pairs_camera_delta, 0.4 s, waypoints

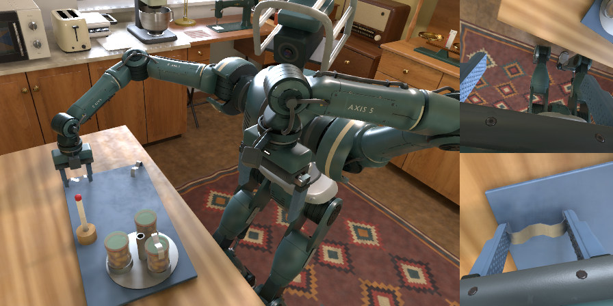R -493 88 1165, -7 81 58, 89 -22 41, 63. L 68 76 647, -7 81 58, -68 -47 56, 110. Base. Camera 818, 7 -81 -58

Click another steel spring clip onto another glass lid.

R: position x=+28 y=-16 z=-39 rotation rx=+0.5 ry=-6.5 rz=-4.7 grip=-11 | L: position x=+0 y=+0 z=+0 | base forward=+0 left=+0 turn_left=+0.0
